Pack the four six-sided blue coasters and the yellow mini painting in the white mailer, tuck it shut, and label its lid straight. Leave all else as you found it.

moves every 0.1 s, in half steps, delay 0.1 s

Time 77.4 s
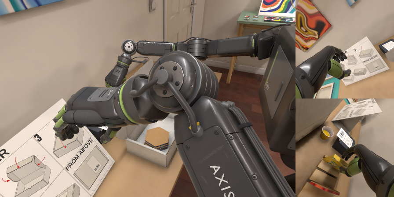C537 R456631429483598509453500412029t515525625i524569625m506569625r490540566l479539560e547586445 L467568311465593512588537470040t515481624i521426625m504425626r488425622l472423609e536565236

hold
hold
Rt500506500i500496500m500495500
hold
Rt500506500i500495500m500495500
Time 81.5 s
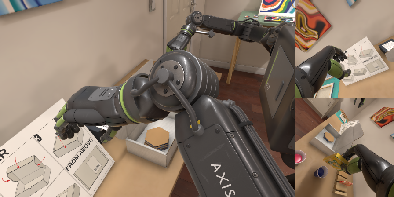C537 R525605448469595492449477417011t515534624i523560625m505560625r490542556l478542551e621580484 L468568311465593512588537470040t515481624i521426625m504425626r488425622l472423609e536566236

R513510402478506513500e518484498
R488512401480506513500
R469512404480506513500
R459512408480506512500
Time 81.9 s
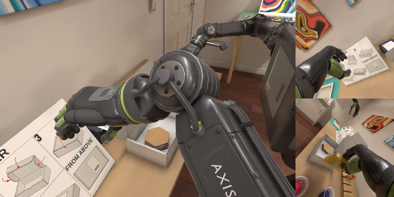C537 R528608427460590481448460425011t515534624i523560625m505560625r490542556l478542551e627578484 L468568311465593512588537470040t515481624i521426625m504425626r488425622l472423609e535566236

R453512411482506512500
R452510410484506513500
R452512410484506513500
R453512411482506512500
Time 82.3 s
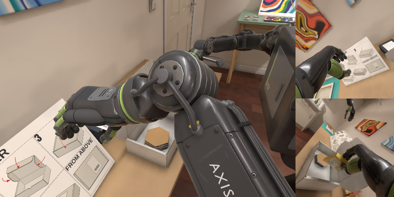C537 R517611407452583471449446433011t515534624i523560625m505560625r490542556l478542551e613594481 L467568311465593512588537470040t515481624i521426625m504425626r488425622l472423609e535566236

R456512416483506510500
R462510431487506510500
R473508453491504507500
R487504478
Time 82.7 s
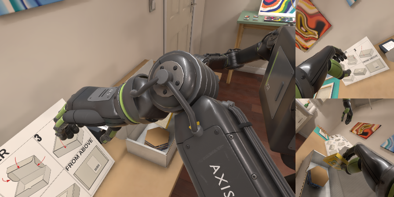C537 R507613389444575464451435442011t515534624i523560625m505560625r490542556l478542551e600614469 L467568311465593512588537470040t515481624i521426625m504425626r488425622l472423609e535566236

R498500495499502502500
hold
hold
hold
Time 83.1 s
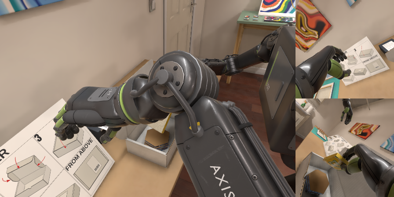C537 R505614386443573463451433444011t515534624i523560625m505560625r490542556l478542551e598617465 L467568311465593512588537470040t515481624i521426625m504425626r488425622l472423609e535566236

hold
hold
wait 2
R499524497t501522491r500501500
R494550493
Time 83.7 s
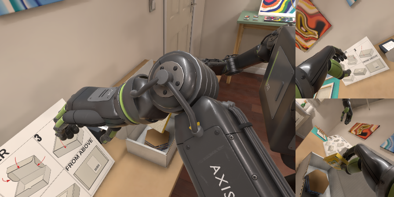C537 R505614386442573463451433444011t515534624i523560625m505560625r490542556l478542551e598617465 L467568311465593512588537470040t515481624i521426625m504425626r488425622l472423609e535566236

R495558491
R497550492
R500540496
R502528501t501517494i499491497m500491496
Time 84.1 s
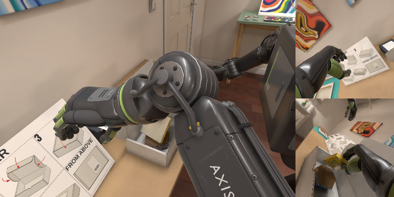C537 R503627384442573463451433444011t514535624i523560625m505560626r490543556l478542551e600621462 L467568311465593512588537470040t515481624i521426625m504425626r488425622l472423609e535566236

R502514501t500506498i500497499m500497498
Rt500499500i500501500m500501500
Rt500497500i500504500m500503500
Rt500496500i500505500m500505500
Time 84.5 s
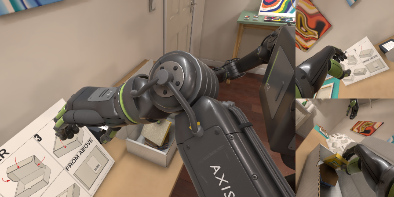C537 R503630384442573463451433444014t514533624i524561625m506561626r490543556l478542551e600621462 L467568311465593512588537470040t515481624i521426625m504425626r488425622l472423609e535566236

Rt501494500i500506500m500506500r500498503l500499501
Rt501496500i500503500m500503500r500497504l501498505
Rr500498506l500499504
R503500503t500495500i500505500m501505500l500499503
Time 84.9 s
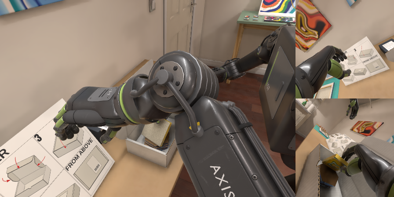C537 R503629384442573463451433444025t515527624i524567625m506567626r490541559l478540554e600621462 L467568311465593512588537470040t515481624i521426625m504425626r488425622l472423609e535566236

R503506503503500497500t500488500i500512500m501512500l500500502
R505514504507500494500r500500502
R507516505507500494500r500500502l501500502
R508516507509500495500r500500502
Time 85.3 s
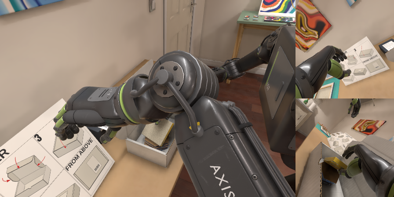C537 R504632384445576465449436442046t515516624i524578625m507578626r490540563l478540557e600621462 L467568311465593512588537470040t515481624i521426625m504425626r488425622l472423609e535566236

R510514508507500494500r500500502l500500502
R511512511507500494500r500500502l500500501
R513512511506500496500
R512510513505500498500l501499501
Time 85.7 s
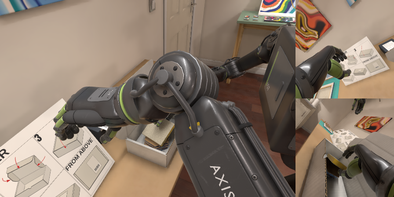C537 R505635386448580470447442439049t515515624i524579625m507579626r490540566l478540559e601620463 L467568311465593512588537470040t515481624i521426625m504425626r488425622l472423609e535566236

R514510514504500495500
R514510514504500495500
R513510511503500497500
R511508511503498497500
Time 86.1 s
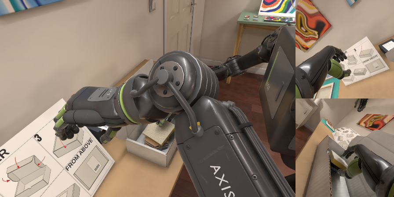C537 R508638389450582472445445437049t515515624i524579625m507579626r490540566l479539560e603619465 L467568311465593512588537470040t515481624i521426625m504425626r488425622l472423609e535566236

R508504507
hold
hold
hold
R505476504
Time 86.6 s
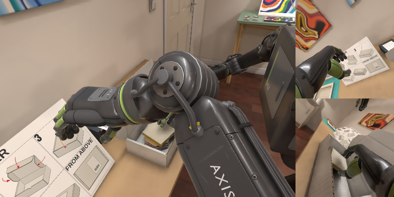C537 R509639390452583473445447436049t515515624i524579625m507579626r490540566l479539560e604617466 L467568311465593512588537470040t515481624i521426625m504425626r488425622l472423609e535566236

R507450505e499494504
R508428507e493488508
R510416508e486478514
R509412510e480470518
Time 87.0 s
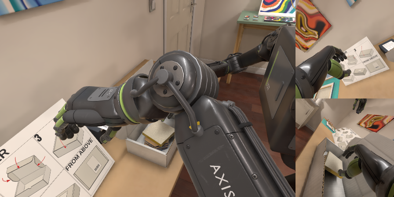C537 R510630391451583473445447436049t515515624i524579625m507579626r490540566l479539560e603616468 L467568311465593512588537470040t515481624i521426625m504425626r488425622l472423609e535566236

R508414507e478470517
R509432506e480476512
R507452505e486482509
R506476502e491490505
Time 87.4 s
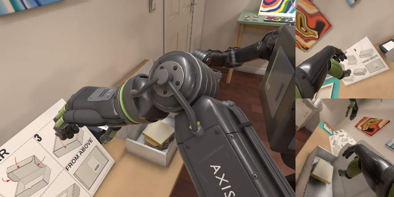C537 R511613393452583473445447436049t515515624i524579625m507579626r490540566l479539560e599610471 L467568311465593512588537470040t515481624i521426625m504425626r488425622l472423609e535566236

R502490501e497496501
hold
hold
B499500500
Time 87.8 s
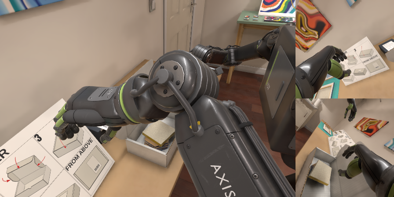C537 R511610393452583473445447436049t515515624i524579625m507579626r490540566l479539560e598608472 L467568311464593512588538470040t515481624i521426625m504425626r488425622l472423609e536565236

B492498501
B480494503
B466490505
R516494502 B455487506
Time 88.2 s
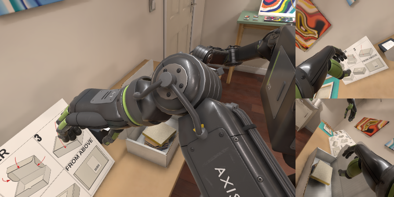C537 R514610392452583473445447436049t515515624i524579625m507579626r490540566l479539560e602608471 L470569310465593512588537470040t515481624i521426625m504425626r488425622l472423609e540565235

B447485507
B444484507
R497500501500502500500 B446484507
B452485506
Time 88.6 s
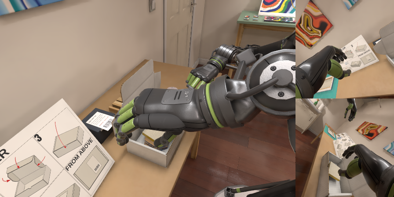C537 R539610389452583472447447434049t515515624i524579625m507579626r490540566l479539560e623608471 L497567306464593511588538472040t515481624i521426625m504425626r488425622l472423609e566565233

B461488505
B472492504
B486496502
hold
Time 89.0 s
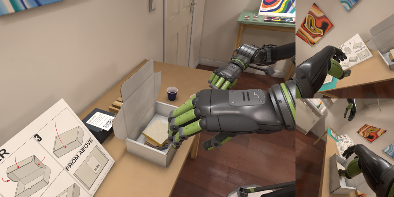C537 R557609388452583471447447434049t515515624i524579625m507579626r490540566l479539560e639608470 L516567304464593511589538473040t515481624i521426625m504425626r488425622l472423609e586565232

hold
hold
hold
hold
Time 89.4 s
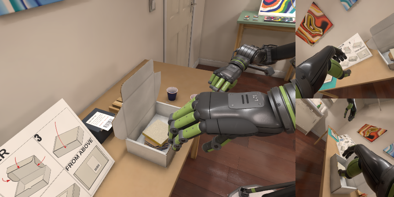C537 R555610388453583471447447434049t515515624i524579625m507579626r490540566l479539560e640608470 L514568304464593511589537473040t515481624i521426625m504425626r488425622l472423609e586565232

hold
hold
hold
hold
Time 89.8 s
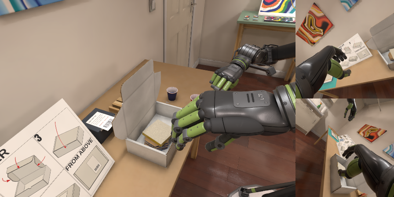C537 R557610388452583471447447434049t515515624i524579625m507579626r490540566l479539560e640608470 L516567304464593511589538473040t515481624i521426625m504425626r488425622l472423609e587565232

hold
R504504501e500506500 L504502500e500506500
R504518501e500520500 L506516500e500520500
R504534501e500536500 L504534501e500536500
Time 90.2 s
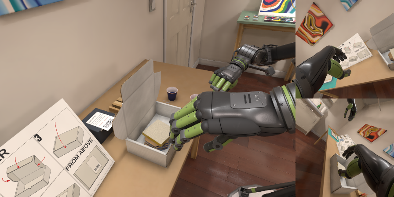C537 R556610388453583471447447434049t515515624i524579625m507579626r490540566l479539560e640609470 L515568304464593511589537473040t515481624i521426625m504425626r488425622l472423609e587566232

R502546501e501544498 L502546501e500544500
R502550501e503546499 L502548501e503544499
R502546501e503544499 L502546501e503542499
R502538501e500540500 L502536501e500542500
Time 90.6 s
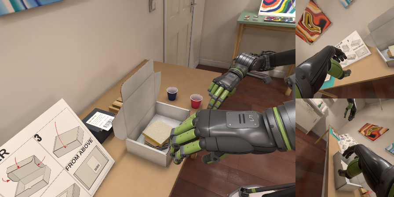C537 R556620388453583471447447434049t515515624i524579625m507579626r490540566l479539560e640618470 L516578304464593511589537473040t515481624i521426625m504425626r488425622l472423609e587574231

R502522501e493534502 L504522501e494538504
hold
hold
hold
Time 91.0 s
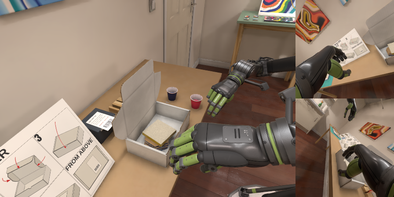C537 R556626388453583471447447434049t515515624i524579625m507579626r490540566l479539560e640625470 L516584304464593510589537473040t515481624i521426625m504425626r488425622l472423609e586582232

hold
hold
Ri500501500
Rt500495501i500506501m500503500r500499503
Rt500486501i499515502m499512501r500498518l501497509 L502498501
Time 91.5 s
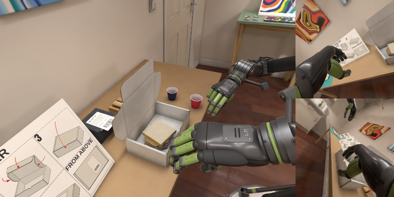C537 R556626388453583471447447434049t515515624i524579625m507579626r490540566l479539560e640625470 L516584304464593511589537473040t515481624i521426625m504425626r488425622l472423609e587582232

Rt500478500i498522500m498521501r498520546l500506533
Rt500479498i497520498m498523500r496551551l495535547
Ri498511497m498516498r498566533l491564532
Rr500541511l495553511
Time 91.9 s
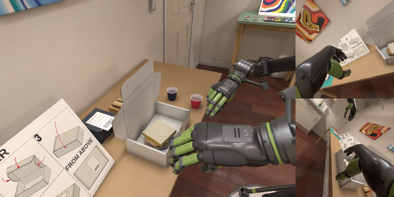C537 R556626388453583471447447434092t515493625i522602626m505599627r488558613l479545595e640625470 L515584304464593511589537473040t515481624i521426625m504425626r488425622l472423609e587582232

Rr501519499l498529495
Rr500508498l500512494
R501498503497502501500t500508501i500492500m500490500r500495498l500492503 L500500504504498500500t500505500i500495500m500495500r500495500l500495500
R498496510490508498500t500511501i500490500m500487500r500491499l499495503 L491508512512496498500
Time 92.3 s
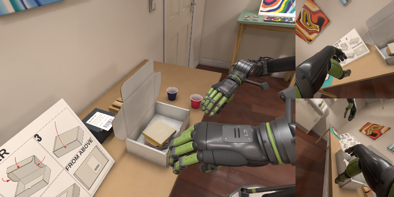C537 R556626388453583471447447434096t515488623i521602625m504606625r488603622l473600604e640625470 L515584304464593511589537473040t515481624i521426625m504425626r488425622l472423609e587582232

R495494519484516498500t500514501i500489500m500487501r500489500l500496502 L479516520521494495500
R490494526477520499500t500512500i500490499m500487500r500488500l500492502 L470524527528492494500
R486492529473522498500t500512500i500489500m500488500r500488500l500489502 L467528530533490494500
R486492529473524498500t500511500i500490500m500489500r500489500l500490502 L467528530536488495500
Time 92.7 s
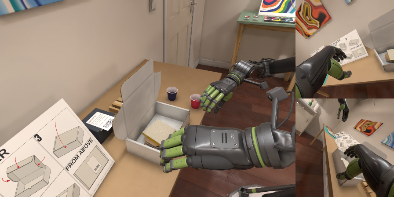C537 R554625391450580467440440446072t515503625i521589625m504591626r488591622l472593607e644627469 L511587308466591523591538483049t515485624i521421625m504420626r488420622l472418609e585583233

R486492529473526498500t501510500i500496500m500498500r500495500 L469528531537488493500
R486494529473526498500t500501500i500498500m500498500l500497500 L469528531535488492500
R486492529472526500500t501508499i500494499m500496499r500499500 L468528532535488494500
R486492529472526500500t501522496i500486499m500491499 L466530532535488494500
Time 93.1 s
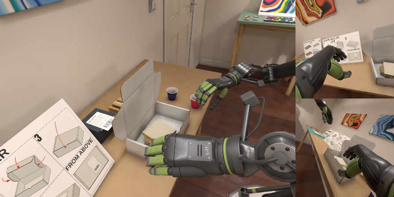C537 R551624398445573460431433472052t515514624i521581625m504582625r488581622l472583609e650634465 L503594316468584544594535501050t515485624i521421625m504420626r488420622l472418609e582587235

R487492527473524498500t500504500i500498500m500499500 L467530530537490493500
R487494527473524498500t499492501i500505501 L467528530537490493500
R487494527473526498500 L469528531535488494500
R486492529473526498500 L468530532535488494500e480530522
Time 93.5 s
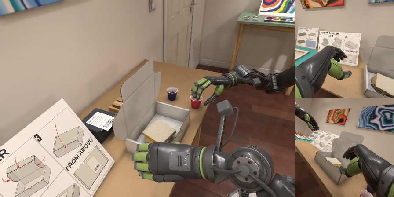C537 R547622404438565457428431500041t515521624i521576625m504578625r488580622l472582609e654644455 L495601323468571563595527518050t515485624i521421625m504420626r488420622l472418609e578593238

R486492529473524498500t500498500 L468530532535488492500
R487492527473524498500 L468530532535488492500
R487492527473526498500 L468530532535488494500
R487492527473526498500 L469530531535488494500
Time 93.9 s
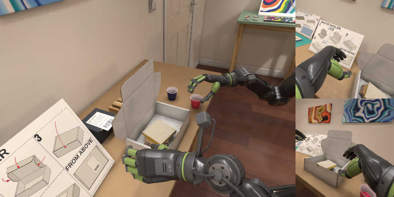C537 R543620410431557456429436528050t515514624i521579626m504579625r488580622l472582609e654652442 L487607331466555576594515532050t515485624i521421625m504420626r488420622l472418609e574601244

R487492527473526498500 L471528529533488494500
R487492527473526498500 L478522524526490495500
R487494527473524498500e480512447 L485512516518494498500
R488492525472524500500e481504471 L495504507
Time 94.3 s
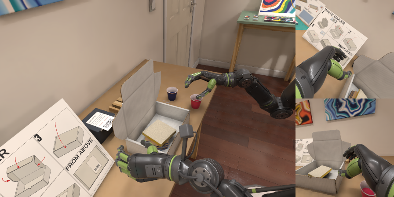C537 R539619416423550459436446554050t515515624i521579626m504579625r488580622l472582609e650658426 L481613338461537584591502541050t515485624i521421625m504420626r488420622l472418609e571612252

R487490527472526500500e477500482
R485492526471526497500e474498485
R485492526473524498500e471496491
R485490526473524498500e470496495
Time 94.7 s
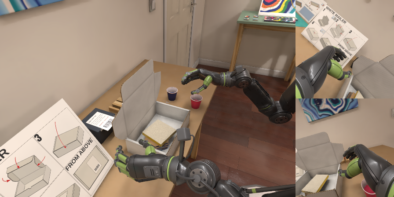C537 R536617422417543465448461576050t515515624i521579626m504579625r488580622l472582609e645659421 L480614338460534585591500542050t515485624i521421625m504420626r488420622l472418609e571614253

R487492527473524498500e467494498
R488490525473526498500e464492503
R488490525473526498500e462488509
R485490526473524498500e461486512
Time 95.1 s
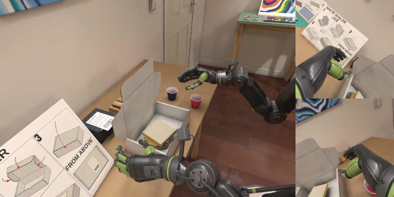C537 R532615428411537473463479591050t515515624i521579626m504579625r488580622l472582609e638657421 L480614338460534585591500542050t515485624i521421625m504420626r488420622l472418609e571614253

R486492525475522499500e464484516
R490494520479518498500e471484519
R497496514486512499500e480488518
R502496507e491494512
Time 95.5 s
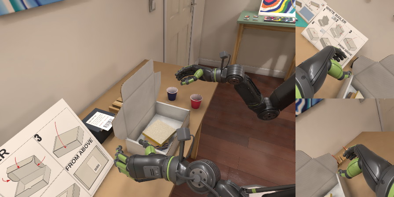C537 R528614433408534481479497598050t515515624i521579626m504579625r488580622l472582609e631654424 L480614338460534585591500542050t515485624i521421625m504420626r488420622l472418609e571614253

hold
R502496501
hold
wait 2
L503494503
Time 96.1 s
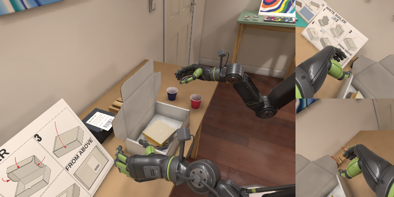C537 R528614434408534482481500598050t515515624i521579626m504579625r488580622l472582609e630653425 L480614338460534585591500542050t515485624i521421625m504420626r488420622l472418609e571614253

L505494504
hold
hold
R476498506500496500500e486486529 L482496519500504500500
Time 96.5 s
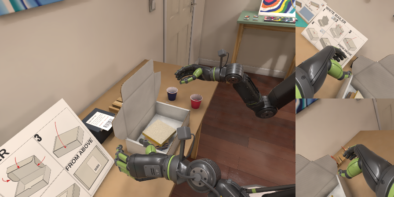C537 R528614434408534482481500598050t515515624i521579626m504579625r488580622l472582609e630653425 L480613339460534585591501542050t515485624i521421625m504420626r488420622l472418609e571614253

R448498512500494500500e472474545 L461496538500508500500
R430498520500492500500e461470534 L445494552500510500500
R424496517500490500500e455470517 L443494557500512500500
R433494501e456472508 L458492559500508500500
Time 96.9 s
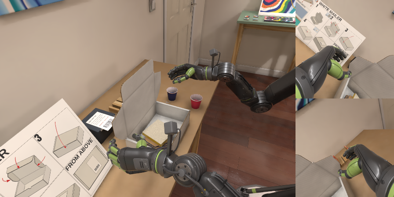C537 R518614436409534478477500597050t515515624i521579626m504579625r488580622l472582609e624649432 L472613346465534587593500537050t515485624i521421625m504420626r488420622l472418609e565613261

R446494483e459470512 L478492556
R460494469499502502500e464474509 L500494554
R471496465500506500500e468478500 L513496548500494500500
R477498465500510500500e469480492 L518498541500490500500
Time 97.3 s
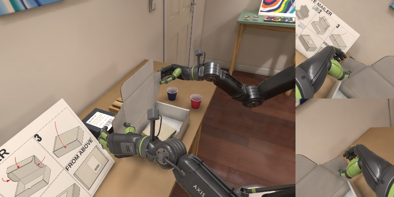C537 R505613433409534476475500597050t515515624i521579626m504579625r488580622l472582609e615643434 L466613358468534589594500534050t515485624i521421625m504420626r488420622l472418609e558612272

R482498469500514500500e469480490 L517498534500486500500
R488498476500518500500e470480488 L513498527500480500500
R495498481500522500500e470480488 L513498520500478500500
R501498486499524502500e472480489 L516494515500476500500
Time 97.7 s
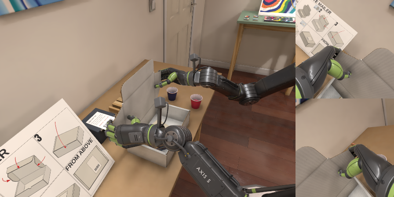C537 R500613427407534486485500599050t515515624i521579626m504579625r488580622l472582609e609638432 L469613365459535584590500544050t515485624i521421625m504420626r488420622l472417609e558617280

R504496484499524502500e472480485 L519496512500474500500l501503500
R504496484500524500500e470482473 L518496514502474501500i500502500l501504501
R503496482498524499500i501497500l501497501e472486461 L518496514502476501500l502505501
R503498482498524499500i501496500l502497501e472488457 L518496516500476500500i500504501
